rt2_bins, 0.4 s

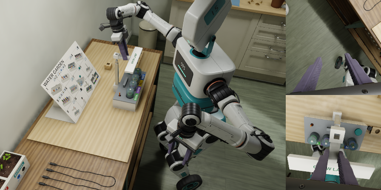R 392 -231 299, -23 13 -96, -50 -87 0, 23. L 350 441 291, 0 0 -100, 51 -86 0, 60. Base. Camera 684 875 1148, -25 -66 -71, -95 29 6

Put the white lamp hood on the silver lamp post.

0 128 128 102 128 130 126 227 128 128 128 128 128 128 135 128 128 128
